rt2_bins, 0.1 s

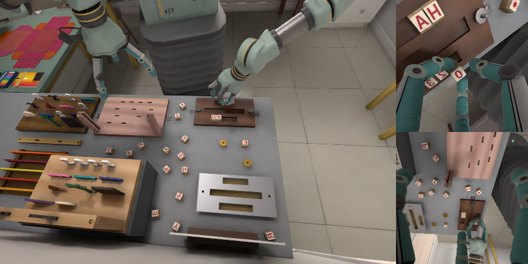R 380 -200 280, 0 0 -100, -77 64 0, 142, tips 0 -82 147, 71 41 147, -71 41 147. L 344 87 63, -23 -34 -91, -19 -90 38, 26, tips 0 21 147, 19 -10 146, -18 -10 146. Base. Camera 812 -42 640, -49 3 -87, 18 98 -7

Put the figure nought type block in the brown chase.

0 128 128 128 128 128 128 0 128 128 128 128 128 128 128 128 128 128 129 125 128 128 128 235 128 128 128 128 128 128 128 128 128 128 128 128
